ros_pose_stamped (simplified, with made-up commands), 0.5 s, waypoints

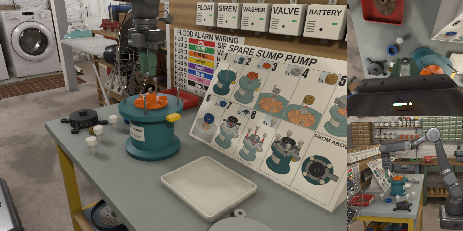R 593 -18 187, 0 0 -100, 21 -98 0, 22. Base. Camera 156 -691 396, 57 72 -41, 78 -62 -1
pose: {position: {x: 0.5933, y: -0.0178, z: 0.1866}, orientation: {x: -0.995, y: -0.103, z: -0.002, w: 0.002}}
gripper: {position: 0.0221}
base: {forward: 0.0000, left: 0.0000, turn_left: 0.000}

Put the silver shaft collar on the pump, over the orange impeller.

pose: {position: {x: 0.5304, y: -0.1205, z: 0.2186}, orientation: {x: -0.995, y: -0.103, z: 0.000, w: 0.001}}
gripper: {position: 0.0002}
